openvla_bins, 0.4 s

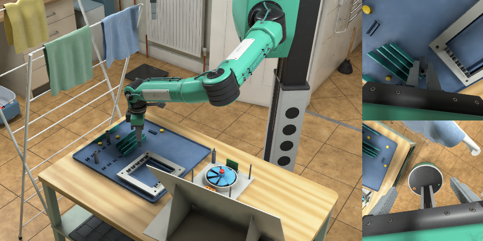R -114 -459 1899, 0 82 58, -6 -58 81, 110. L -163 62 1768, -1 81 58, 0 58 -81, 15. Base. Camera 2018, 1 -82 -58

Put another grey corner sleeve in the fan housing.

128 128 128 128 128 128 255 154 109 88 127 120 121 18 128 128 128
